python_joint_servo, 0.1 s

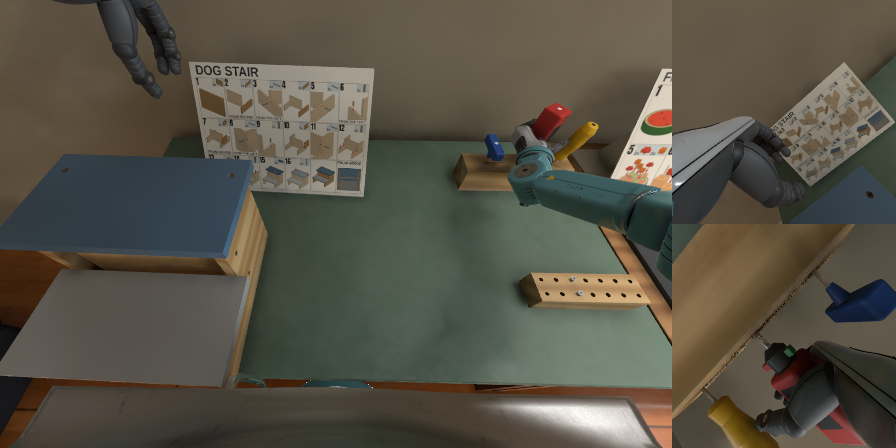R joints 71 41 -101 54 -33 -50 45, 694 -509 949, 46 -89 0, 89 46 0, 15, tips 19 8 124, 20 37 107, 5 38 106. L joints 89 49 -49 115 66 -104 52, 495 240 1182, 1 0 -100, -100 0 -1, 40, tips 15 -19 124, 21 -74 125, 4 -75 125. Torso joints 329. Base. Camera 132 1 1372, 56 1 -83, 2 -100 0
right.servo_j([1.240, 0.718, -1.762, 0.948, -0.568, -0.880, 0.789])
right.gripper.move(0.015)
right.move_thumb(0.019, 0.008, 0.124)
right.move_index(0.020, 0.037, 0.107)
right.move_middle(0.005, 0.038, 0.106)
left.servo_j([1.547, 0.858, -0.864, 1.999, 1.149, -1.810, 0.909])
left.gripper.move(0.040)
left.move_thumb(0.015, -0.019, 0.124)
left.move_index(0.021, -0.074, 0.125)
left.move_middle(0.004, -0.075, 0.125)
torso.move(0.329)
base.move(0.000, 0.000, 0.000)

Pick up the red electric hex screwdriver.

right.servo_j([1.241, 0.721, -1.762, 0.950, -0.567, -0.878, 0.788])
right.gripper.move(0.000)
right.move_thumb(0.011, 0.031, 0.124)
right.move_index(0.019, 0.031, 0.098)
right.move_middle(0.005, 0.031, 0.093)
